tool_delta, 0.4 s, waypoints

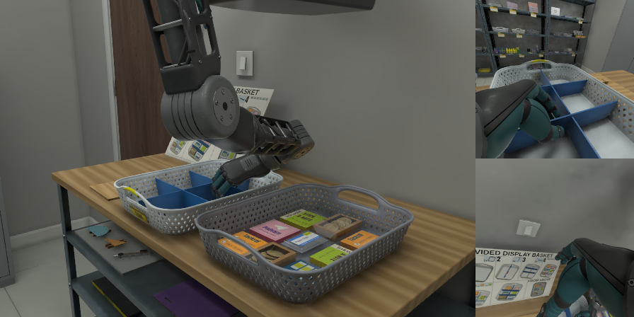R -155 -96 1293, -7 100 6, 99 7 15, 96, tips 15 -12 123, 21 106 124, 4 106 125, -13 107 122. L -36 327 967, -40 78 48, 82 6 57, 16, tips 15 -31 125, 20 -63 126, 4 -62 126, -13 -63 122. Base. Camera 367, 0 25 97, 100 0 0

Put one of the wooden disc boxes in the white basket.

L521494472500500500499t500500500i501501500m500500500r500500500 B500500500
